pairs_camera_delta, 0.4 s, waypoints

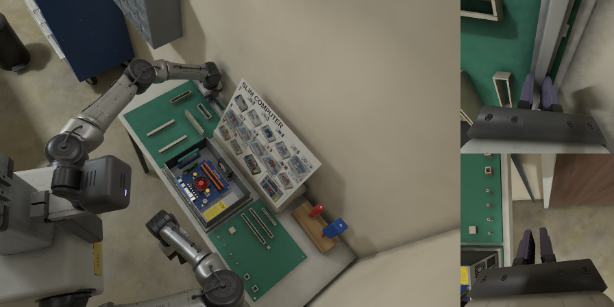R -161 355 1102, 34 74 58, -71 61 -36, 13. L -95 -263 1488, -8 44 89, 83 -46 30, 15. Base. Camera 1254, 8 -44 -90

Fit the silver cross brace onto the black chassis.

R: position x=+0 y=+0 z=+0 | L: position x=+3 y=-17 z=-35 grip=-15 | base forward=+0 left=+0 turn_left=+0.0
